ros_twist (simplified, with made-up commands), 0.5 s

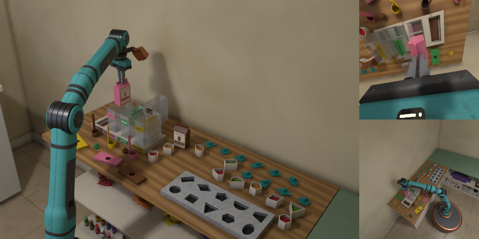R 575 473 294, 0 0 -100, -35 94 0, 6. Base. Camera -104 -1220 1103, 45 74 -50, 86 -51 2

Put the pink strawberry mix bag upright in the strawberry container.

twist: {linear: {x: 0.008, y: 0.003, z: -0.129}, angular: {x: 0.00, y: 0.00, z: 0.00}}
gripper: {position: 0.006}
cmd_vel: {linear: {x: 0.000, y: 0.000}, angular: {z: 0.000}}
